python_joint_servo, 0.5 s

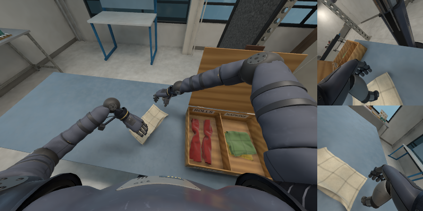R joints 94 16 -135 82 92 -10 14, 572 -16 123, 0 1 -100, 56 83 1, 59, tips 15 10 124, 21 84 125, 4 84 125, -13 85 122, -27 87 109. L joints 23 40 -42 112 80 -84 -79, 364 121 123, 12 -7 -99, 55 83 1, 59, tips 15 -10 124, 21 -83 125, 4 -84 125, -13 -84 122, -28 -87 109. Torso joints 835. Base. Head 0 54. Camera 123 -3 717, 58 0 -81, 0 -100 0
right.servo_j([1.644, 0.271, -2.364, 1.431, 1.600, -0.175, 0.244])
right.gripper.move(0.059)
right.move_thumb(0.015, 0.010, 0.124)
right.move_index(0.021, 0.084, 0.125)
right.move_middle(0.004, 0.084, 0.125)
right.move_ring(-0.013, 0.085, 0.122)
right.move_little(-0.027, 0.087, 0.109)
left.servo_j([0.401, 0.702, -0.725, 1.950, 1.392, -1.467, -1.386])
left.gripper.move(0.059)
left.move_thumb(0.015, -0.010, 0.124)
left.move_index(0.021, -0.083, 0.125)
left.move_middle(0.004, -0.084, 0.125)
left.move_ring(-0.013, -0.084, 0.122)
left.move_little(-0.028, -0.087, 0.109)
torso.move(0.835)
base.move(0.000, 0.000, 0.000)
head.move(-0.001, 0.948)

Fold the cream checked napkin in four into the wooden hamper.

right.servo_j([1.643, 0.272, -2.364, 1.432, 1.598, -0.174, 0.246])
right.move_index(0.021, 0.083, 0.125)
right.move_ring(-0.012, 0.084, 0.122)
left.servo_j([0.402, 0.700, -0.726, 1.951, 1.390, -1.468, -1.381])
left.gripper.move(0.058)
left.move_middle(0.004, -0.083, 0.125)
left.move_little(-0.027, -0.087, 0.109)
base.move(0.000, 0.000, 0.167)
